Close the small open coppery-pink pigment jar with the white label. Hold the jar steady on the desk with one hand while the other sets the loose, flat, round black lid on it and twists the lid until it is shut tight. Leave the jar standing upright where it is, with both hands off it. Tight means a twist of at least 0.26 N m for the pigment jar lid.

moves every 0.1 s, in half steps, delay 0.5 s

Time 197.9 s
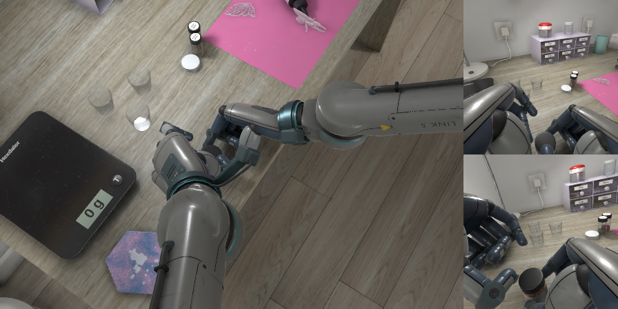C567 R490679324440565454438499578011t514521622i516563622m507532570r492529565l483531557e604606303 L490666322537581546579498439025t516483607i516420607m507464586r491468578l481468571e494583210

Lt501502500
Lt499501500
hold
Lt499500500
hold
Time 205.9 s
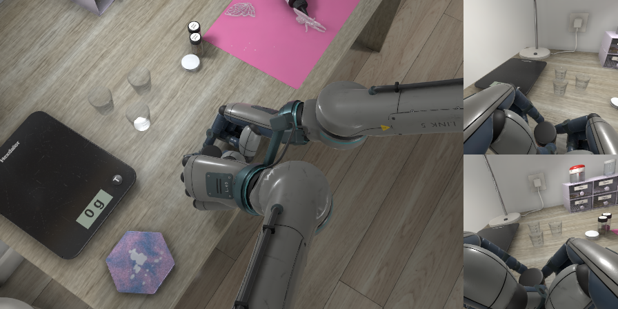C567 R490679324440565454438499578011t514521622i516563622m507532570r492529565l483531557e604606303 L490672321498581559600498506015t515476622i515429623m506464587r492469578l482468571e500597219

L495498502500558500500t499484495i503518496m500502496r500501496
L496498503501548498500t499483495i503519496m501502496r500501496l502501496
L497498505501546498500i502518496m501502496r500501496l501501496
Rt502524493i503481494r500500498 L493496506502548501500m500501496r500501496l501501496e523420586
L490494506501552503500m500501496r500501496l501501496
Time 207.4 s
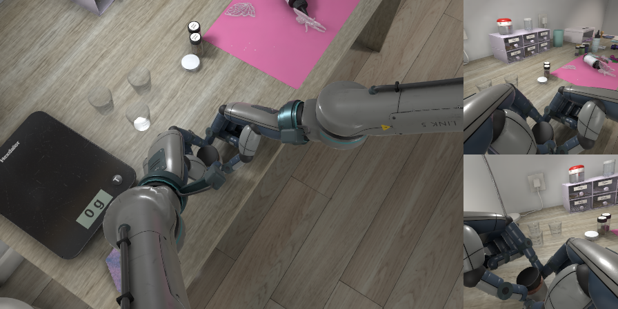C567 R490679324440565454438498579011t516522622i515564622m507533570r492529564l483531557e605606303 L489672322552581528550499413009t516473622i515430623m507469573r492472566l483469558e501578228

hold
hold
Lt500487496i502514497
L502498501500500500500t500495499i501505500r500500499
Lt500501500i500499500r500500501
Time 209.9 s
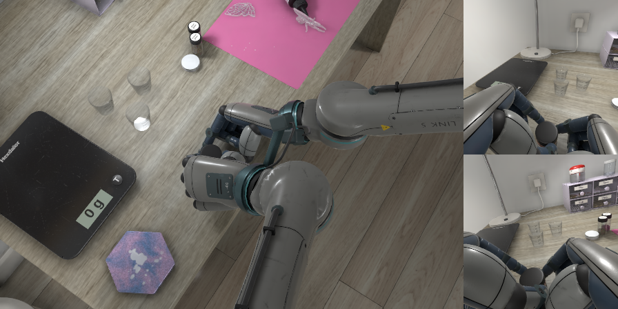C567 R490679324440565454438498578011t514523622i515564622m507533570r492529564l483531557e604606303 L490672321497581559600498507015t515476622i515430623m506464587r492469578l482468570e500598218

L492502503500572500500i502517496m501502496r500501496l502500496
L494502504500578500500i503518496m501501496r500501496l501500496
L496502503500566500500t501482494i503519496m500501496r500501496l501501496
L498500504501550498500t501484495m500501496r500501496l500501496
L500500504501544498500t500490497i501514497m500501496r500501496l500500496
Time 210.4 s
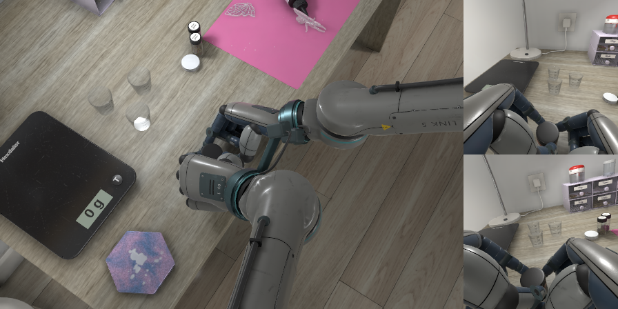C567 R490679324440565454438498578011t514523622i515564622m507533570r492529564l483531557e604606303 L490672321507581558600498490012t516476622i515433623m506466583r492469575l483469567e499598215

L502500505501542498500m500501496r500501496
L497500505502544501500t501488497i502517497m500501496r500501496l500500498e526422585
L495496506501548503500t501487496i503520496m500501496r500500496
L497496505497538501500t501493499i502510499m500500499r500500499
L501498503498518499500t500499500i500499500m500499502r500500502l500500501
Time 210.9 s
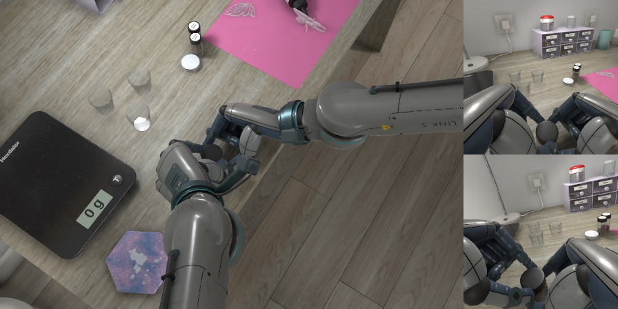C567 R490679324440566454438499578011t514522622i515564622m507533570r492529564l483531557e605606303 L490673322538581545578498437010t515474622i515431623m507467577r492471570l484470560e495591210

L503498499t500501500i500496500
Lt500503499i500494500
L502500501500488500500t500504500i500495500m500500501
L503500499500470500500t500503500
L506502496499458497500i500497500
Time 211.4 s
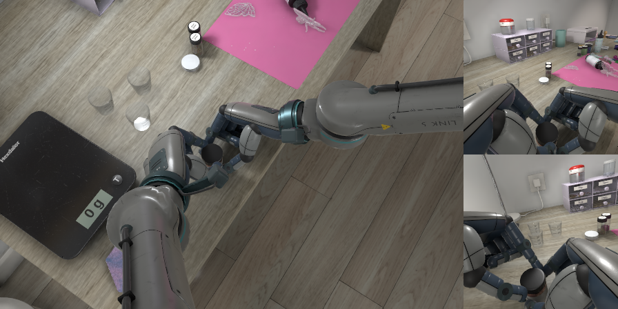C567 R490679325440565454438499578011t514522622i515564622m507533570r492529564l483531557e605606303 L489673322551581529550499414011t515475622i515431623m507468573r492472566l483470557e501577228

L506504492499460497500m500500501l500500501e468568414
L502502492498464499500t500501500i500499500m500499503r500499504l500500505e480578420
L497500496499464502500i500501500e494568442
L498500499502462501500i500501500m500499503r500499502l500500502
L501500498502458501500m500500502r500499501l500499501
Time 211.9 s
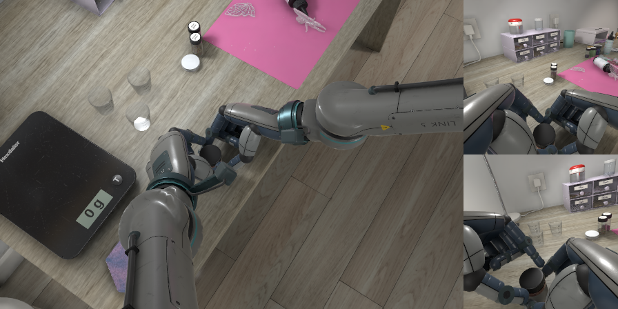C567 R490679324440565454438499578011t514523622i515564622m507533570r492529564l483531557e604606303 L490672322547581536562499421018t515479622i515425623m507468575r492472568l483470558e499577225

L505504498500440500500t501502500
L509504500501424498500
L513504502503424499500
L512504503502438501500t500497501i500507500m499497508r499498506l499499508
L510504502499464502500t500497501
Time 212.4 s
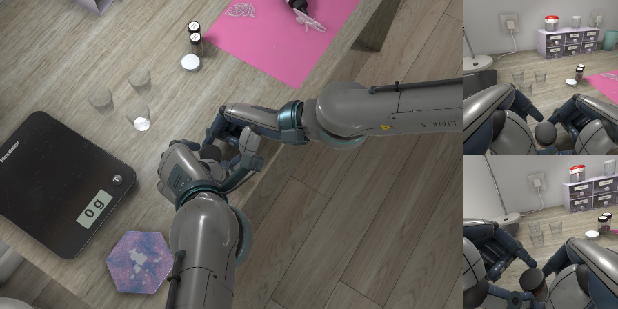C567 R490679324440565454438498578011t514523622i515564622m507533570r492529564l483531557e605606303 L490672321532581549585498448019t514479621i515424623m507467578r492471572l483470562e495593208

L504504502t500497501i500508500
Lt500496500i501508499r500500501
Lt500499500i500504500
L502502501500502500500t500492498i501510499m500500498r500501498l501500499
L502502501500506500500t501484495i502516497m500502496r500501496l501501497
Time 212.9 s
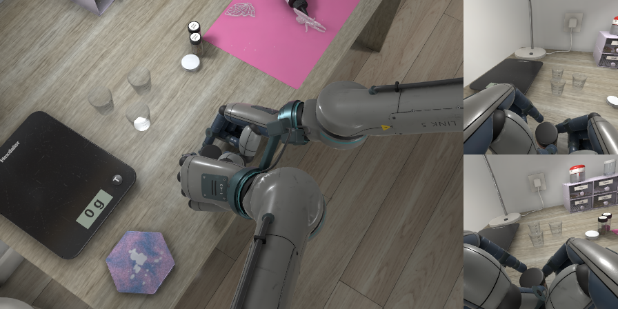C567 R490679324440565454438498578011t514523622i515564622m507533570r492529564l483531557e605606303 L490672321499580559600498504016t515478622i515427623m507466583r492469576l482469567e499599215

L497502501500526500500t501481494i503521495m500502496l502501496
L495502502500550500500m500502496r500501496l502501496e484498455
L493502501498570499500t501483495m501502496r500501496l502500496
L493502501498580499500m501502496r500501496l501501496
L495502502501568498500m500501496r500501496l501501496
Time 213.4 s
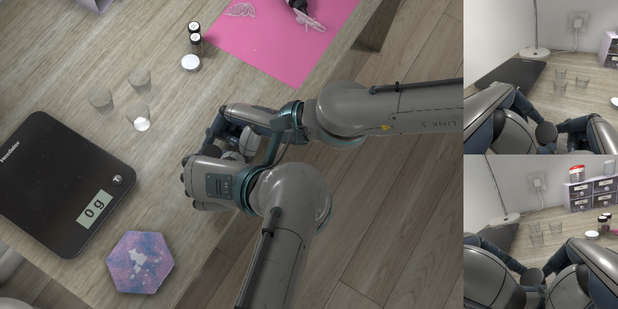C567 R490679324440565454438498578011t514523622i515564622m507533570r492529564l483531557e605606303 L490672321498581559600498505013t515476622i515431623m506464586r491469578l482468569e500599217

L496500503503552499500m500501496r500501496l500501496
L500500504503540499500m500501496r500501496
L502502505500538500500m500501496r500501496
L500500504500538500500m500501496r500501496l500499499
L496498505502542501500e531424590
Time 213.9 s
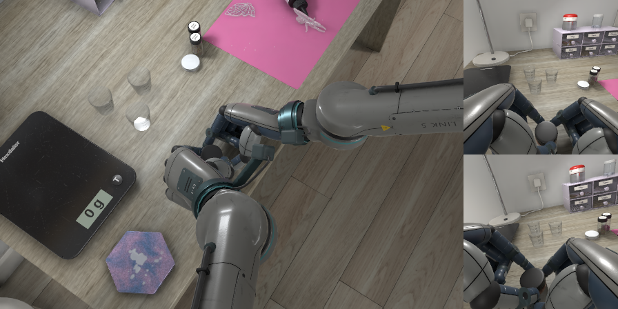C567 R490679324440566454438498578011t514522622i515564622m507533570r492529564l483531557e605606303 L490673321528581551589498454010t516475622i515432623m507467580r492470572l484470563e496596209

L493498506499546502500t501486496i503518497m500500498r500500497l500499499
L496496503497534501500t500494498i501507499m500499500r500500499
Lt499500500i500499500m500500502r500500501l500501501
Lt500502500i500496500m500500502r500500502l500501501
L504498502500498500500t500504500i500495500
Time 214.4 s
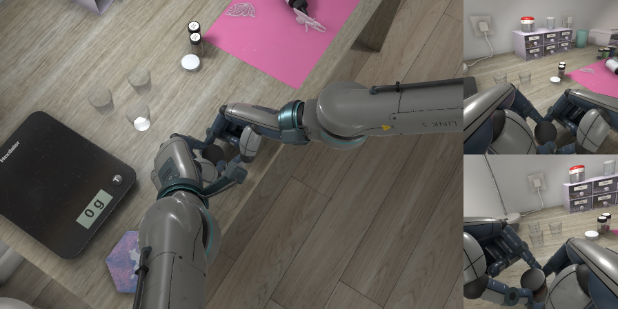C567 R490679324440566454438498578011t514522622i516564622m507533570r492529564l483531557e605606303 L490673322546580538565499424010t515474622i515431623m507468574r492472568l483470558e497582218

L502500501500484500500t500505500i500494500m500499503r500500503l500499504
L503500499501466498500m500498507l500499505
L507502494501458498500t500502500i501495499r499497506l500498509
L506504492498460499500i501499500m499499505r499497506e469572406
L499500493497464501500i500501500m499499503l500499505
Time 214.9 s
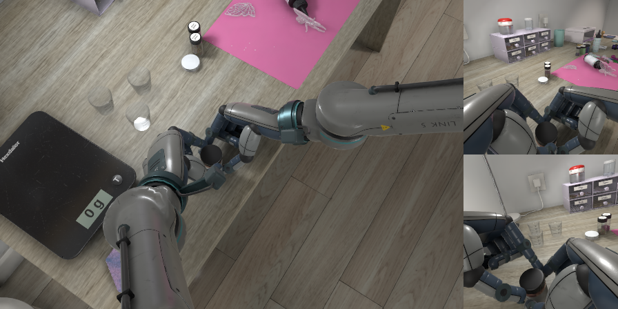C567 R490679324440565454438498579011t514522622i516564622m507533570r492529564l483531557e604606303 L489672322552581529550498414013t515476622i515429623m507468575r492472568l483470558e502577229

L498500499500466500500m500499503r500499503
L500500500502466501500m500499503l500499502
L503502499500460500500m500499503l500499502
L505504498500438500500m500499502l500499502
L510504498500422500500m500498501
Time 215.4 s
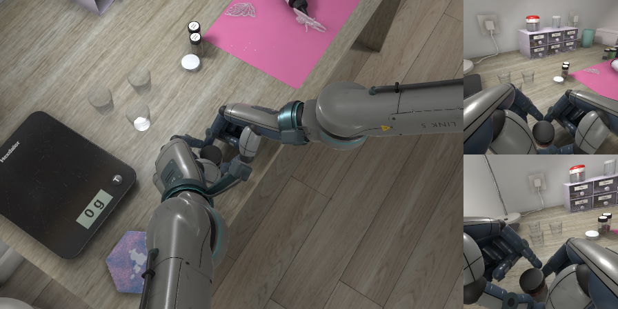C567 R490679324440566454438498578011t514522622i516564622m507533570r492529564l483531557e604606303 L490672321541581542574497433020t515480622i516423623m507466582r491469576l483468567e496584215

L513504502502424501500m500499501e523528549
L512506503502438501500t500497501i500510500l500500501
L508508502500466500500
Lt500496500i501509499l500500501
Lt500499500i500503500
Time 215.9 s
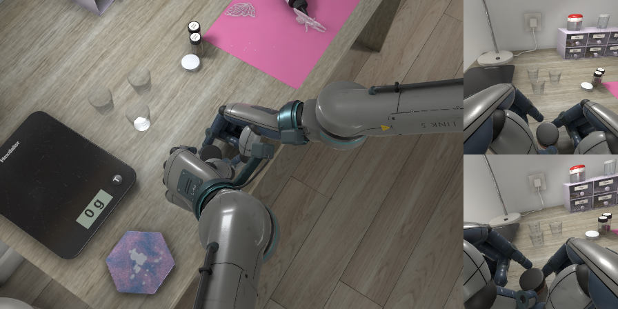C567 R490679324440566454438498578011t514522622i516564622m507533570r492529564l483531557e604606303 L489672321519581555596498471020t515479622i515424623m507465586r491469578l482468569e496596208

L502504501500502500500t500492498i501509499m500500498r500500498l501500500
Lt501485496i502516497m500502496r500501496l501501496
L499502502500508500500t501481494i503521495m500502496
L497502501500528500500m500502496r500501496l502501496
L495502502500552500500i503521495m500502496r500501496l502500496
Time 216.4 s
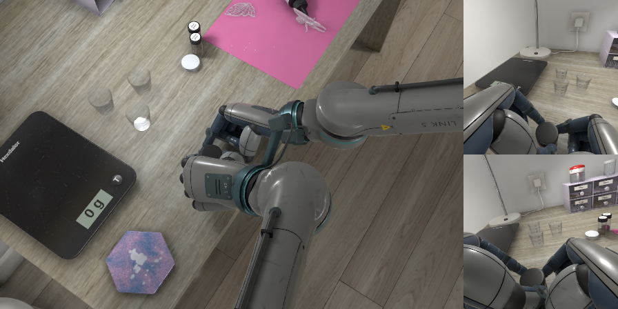C567 R490679324440565454438498578011t514522622i516564622m507533570r492529564l483531557e605606303 L490672321498581559600498507015t515477622i515431623m507464587r491469578l482468570e500600217

L493502501500572500500t501484495i503519496m500502496r500501496l501500496
L492502503500580500500t501482495i503521495m500501496r500501496l501501496
L496500503500564500500t501483495m500501496r500501496l500501496
L498500504501546498500m500501496r500501496l500500496
L500502504501538498500m500501496r500501496
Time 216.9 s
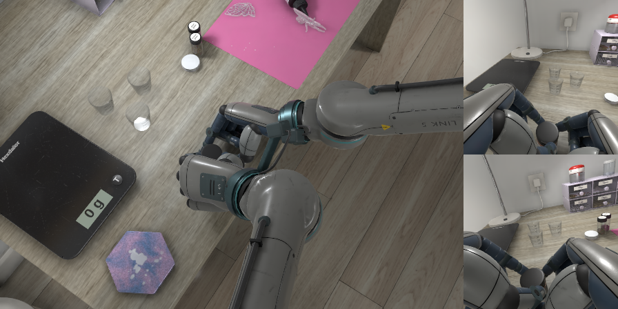C567 R490679324440565454438499578011t514522622i515564622m507533570r492529564l483531557e605606303 L490673321506581558600498492011t515475622i515432623m507466582r491470574l483469565e499599215

L502502505501536498500m500501496r500501496
L500500504502536501500m500500496r500500496l500500499
L497498505501542503500e531424590
L495498506499546502500
L498496504498536499500m500499498r500500497
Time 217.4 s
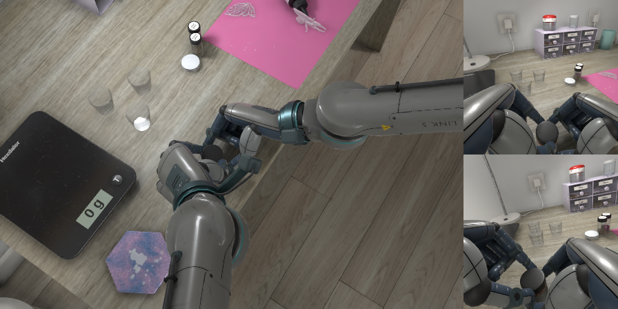C567 R490679324440566454438499578011t514522622i516564622m507533570r492529564l483531557e605606303 L490673321537581546580498440010t515475622i515432623m507468576r492471569l483469559e495592209

L502498501498518499500t501486496i503519496
Lt501484495i503521495m500500498
Lt502483495
hold
L504500502
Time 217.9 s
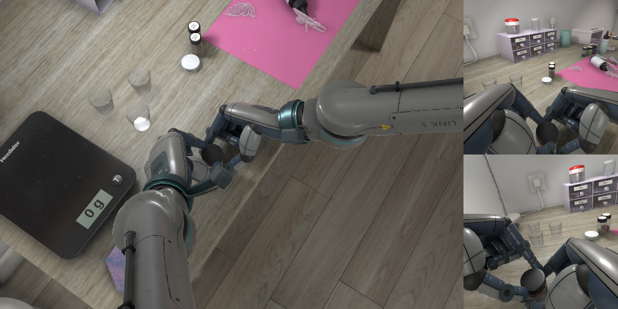C567 R490679324440565454438499578011t514522622i516564622m507533570r492529564l483531557e604606303 L489673322551581530553499415010t515475622i515432623m507468572r492472565l483469557e500577226

hold
hold
hold
hold
hold
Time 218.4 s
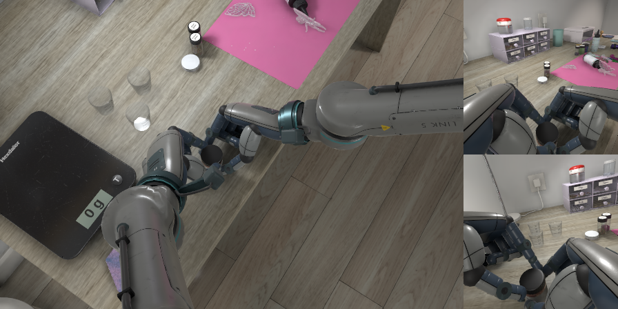C567 R490679324440565454438498578011t514522622i516564622m507533570r492529564l483531557e604606303 L489673322552581528549498413010t515475622i515432623m507468570r492472564l483469556e502577229

hold
hold
hold
Lt501490498i502512498r500500499
L504498502500498500500t500499500i500501500r500500499
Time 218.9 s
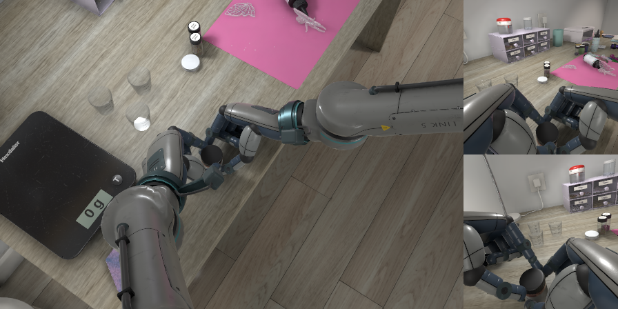C567 R490679324440565454438498578011t514522622i516564622m507533570r492529564l483531557e605606303 L489673322552581528549498413010t515475622i515432623m507468570r492472564l483469556e502577229

Lt500502500i500498500r499500500
L504498500500496500500t500504500i500496500r499500500
L503498499501480498500t500506500i500493500m500500503r500500503l500500502
L504500497501464498500t500504500m500499508r500500505l500500505
L509504495500460500500i500495500m500500509r500498509l500499510
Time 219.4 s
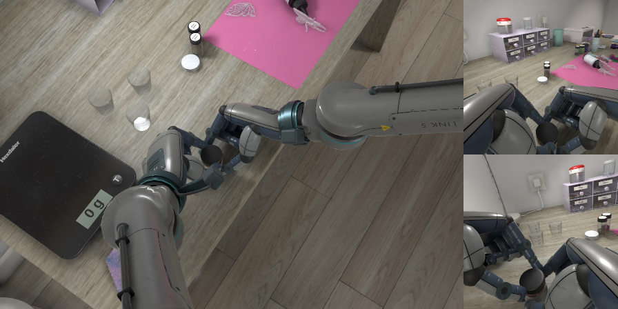C567 R490679324440565454438498578011t514522622i516564622m507533570r492529564l483531557e605606303 L489673322552581528549498413011t515475622i515432623m507468570r492472564l483469556e502577229

L507504494498464499500i500499500m499498510l500500506e472576414
L496500494500466500500t501500500i500501500r500499504e488574432
L496500498500466500500m500497506r500499503l500499502
L500500500500466500500m500497504r500499504l500498506
L504502500502464501500t502500500m500499503e507542481
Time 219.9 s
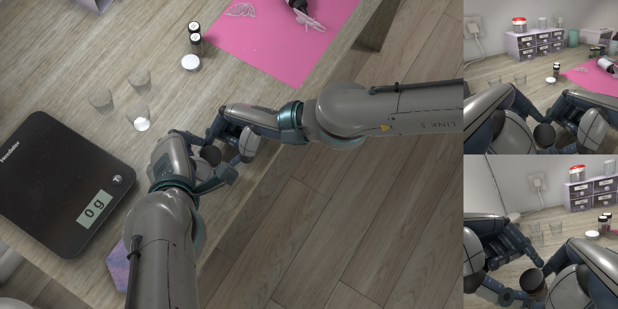C567 R490679324440565454438499578011t514522622i516564622m507533570r492529564l483531557e604606303 L490673322546581537565498424020t514481622i515424623m507467575r492472569l483469560e499577224

L505504498500446500500m500499503
L507504499500426500500
L512502503502422501500t501502501l500500501
L514504504502434501500t500497501i500507500e525520554
L508506502502462501500t500497501
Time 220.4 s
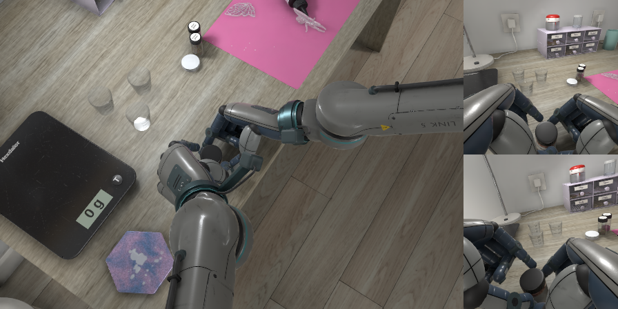C567 R490679324440565454438498578011t514522622i516564622m507533570r492529564l483531557e604606303 L490672321532581549585497448021t514480622i515424623m506464585r492469577l482468568e495593208

L504506502500486500500t499496500i500508500
Lt500500499i501508499
L500502500499502502500t500497499i501506499
Lt501489497i502512498m500501497r500500497l500501498
L501502503500504500500t501482495i502517497m500502496r500501496l501501496
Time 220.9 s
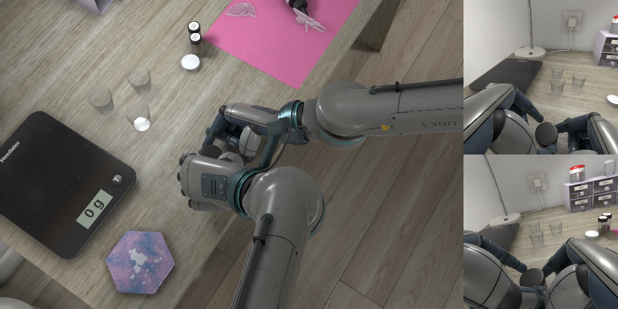C567 R490679324440565454438498578011t514522622i516564622m507533570r492529564l483531557e604606303 L490672321500581559600497504017t516478622i515427623m507464587r492469579l482468570e500600215

L499502502500524500500m500502496r500501496
L496502500500548500500t499490498i501512498m500502496r500501496l502500496
L493502501500568500500t500488497i502513497m500502496r500501496l502500496
L492502503500580500500t500486496i502515497m500502496r500501496
L495502502500568500500t500484496i503517497m500501496r500501496l501501496
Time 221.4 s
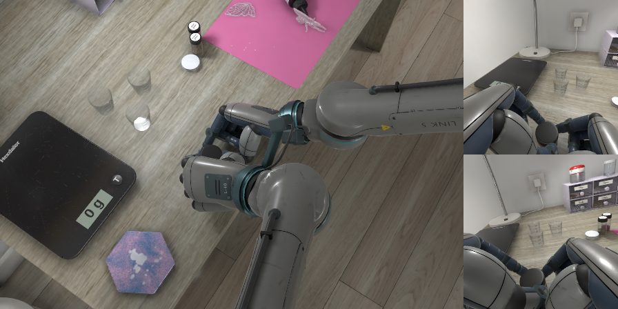C567 R490679324440565454438498578011t514522622i516564622m507533570r492529564l483531557e605606303 L490673321498581559600498505013t516476622i515432623m507464586r492469577l482468569e500601216

L496500503503550499500t499483495i503520496m500501496r500501496l500501496
L498500504501536498500i503521495m500501496r500501496l500501496
L501500503500534500500t500485496i502518496m500501496r500501496
L503500504500534500500t500487497i502516497m500501496r500501496l500500498
L497500505500536500500t500490497i502514497m500500496r500500496e523418588
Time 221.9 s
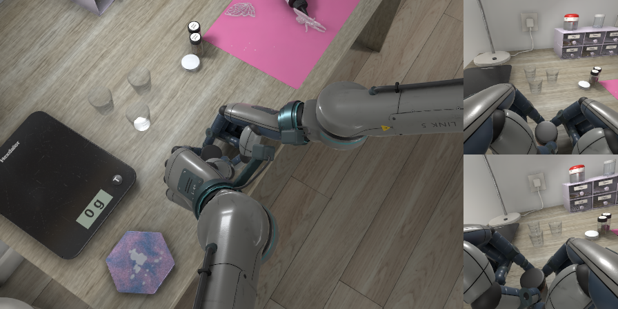C567 R490679324440566454438498578011t514522622i515564622m507533570r492529564l483531557e605606303 L490673321528581551589498455011t517475622i515432623m507467580r492471572l484469563e497597208

L495498506500540500500t500489497i503517497l500499499
L496496505500542500500t499485496i503520496m500499498
L499496502500530500500t498482494i503520495m500499498r500499498
Lt498485495i502517496r500499498
Lt499483495i503519496
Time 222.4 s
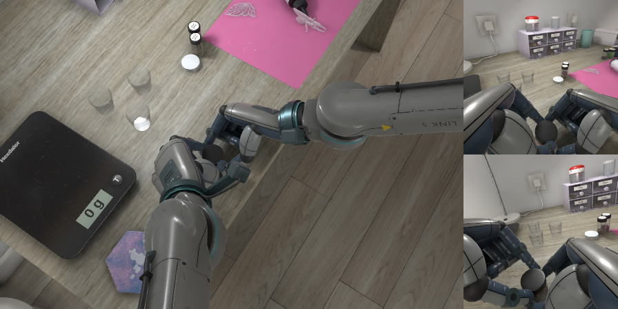C567 R490679324440566454438498579011t515522622i516564622m507533570r492529564l483531557e605606303 L490673322544581540568498427010t516474622i515431623m507468574r492472567l483470558e496585215

Lt499482494
Li503520495
L504500502500502500500
hold
hold
